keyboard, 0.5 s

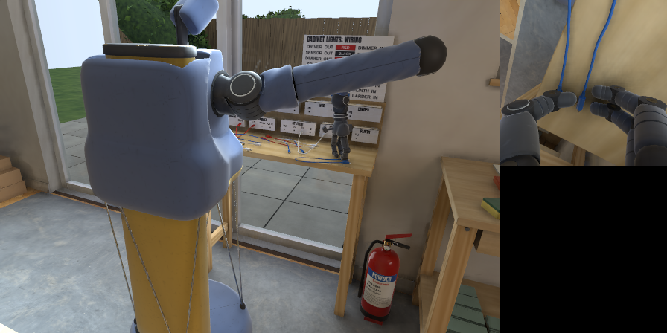R 425 516 1419, 10 99 -10, -6 11 99, 22, tips 0 -23 159, 15 22 160, -15 21 160. Camera 1377, 1 37 93, 100 -1 0

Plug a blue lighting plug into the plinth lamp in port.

> d5 f6
